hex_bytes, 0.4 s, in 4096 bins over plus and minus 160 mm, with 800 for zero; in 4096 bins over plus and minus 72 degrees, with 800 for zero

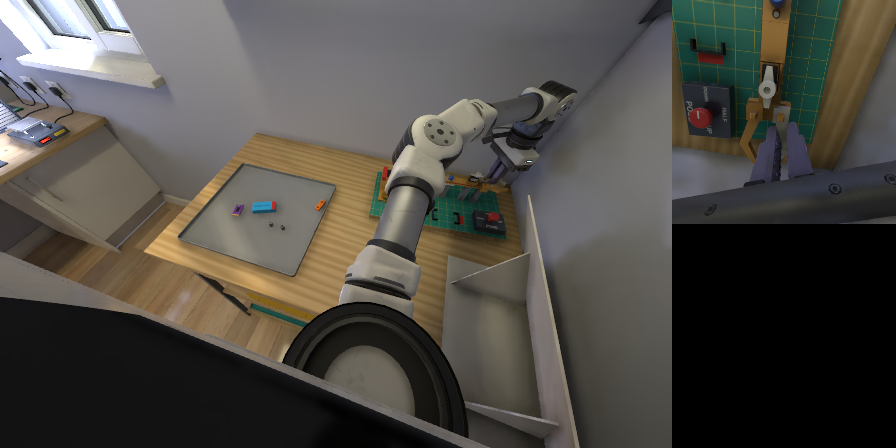R 469 462 504, 1 100 0, -10 0 99, 9. Base. Head 18 54. Camera 571, 0 81 59, 100 0 0

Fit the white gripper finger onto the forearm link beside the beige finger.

8008057DF800800800FFF800800800800800
